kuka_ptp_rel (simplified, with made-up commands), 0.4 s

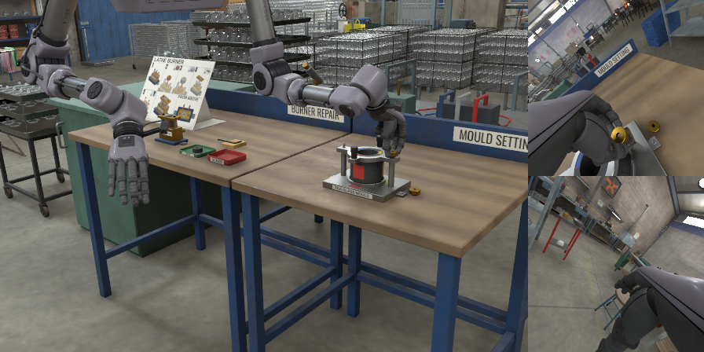R joints -42 12 130 150 45 -130, 282 -264 142, 26 -14 -95, 87 -40 30, 96, tips 15 -12 123, 26 105 124, 5 106 125, -16 106 122, -40 102 103. L joints 3 5 87 -32 -96 97, 396 413 124, 0 0 -100, 17 -99 0, 24, tips 15 -28 125, 22 -68 125, 5 -65 126, -11 -40 66, -27 -38 59. Torso joints 627. Base. Camera 1282 -689 552, -75 57 -33, 61 79 -4

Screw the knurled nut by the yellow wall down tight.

R: PTP_REL {A1 0.10, A2 -0.04, A3 -0.03, A4 0.03, A5 0.01, A6 -0.07}
L: PTP_REL {A1 -11.98, A2 5.35, A3 12.42, A4 9.54, A5 22.90, A6 -33.09}
L: GRIP(4.6)
L: SET_thumb({thumb_x 3.2, thumb_y -28.2, thumb_z -12.6})
L: SET_index({index_x -1.0, index_y 18.3, index_z -5.1})
L: SET_middle({middle_x 0.0, middle_y 11.5, middle_z -6.6})
L: SET_ring({ring_x 0.2, ring_y 0.3, ring_z -3.4})
L: SET_little({little_x 0.1, little_y 0.0, little_z -3.1})
